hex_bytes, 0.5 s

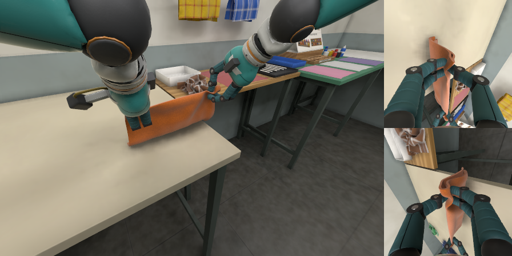R 60 168 432, -46 73 50, 39 67 -63, 1, tips 0 -8 144, 12 10 146, -12 11 146. L -128 171 314, -24 73 64, -39 -67 63, 0, tips 0 7 143, 12 -10 145, -12 -10 145. Base. Head -31 34. Camera 1061, 0 56 83, 100 0 0

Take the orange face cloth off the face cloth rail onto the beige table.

7FEAB27D59108007DDFFF8008008008008008008008008008095577D26DA806811FFF800800800800800800800800800800800800800800
